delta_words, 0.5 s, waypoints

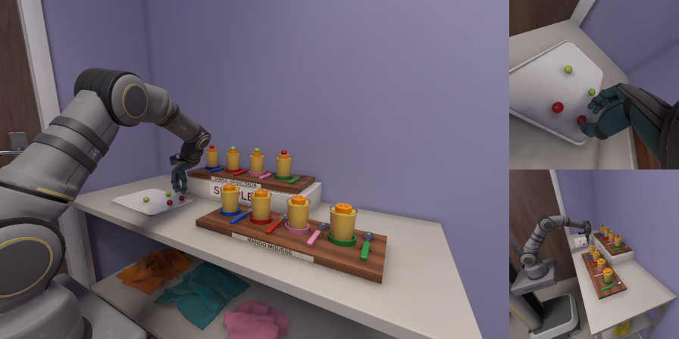R -254 241 777, 0 100 0, -69 1 72, 25, tips 13 22 103, 20 59 104, 6 60 104. Base. Camera 283, 0 21 98, 100 0 0

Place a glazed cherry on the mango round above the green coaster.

R right 1 down 22 away 1 tipaway 0 open 4t499497501i501502501m500501501 B500500500
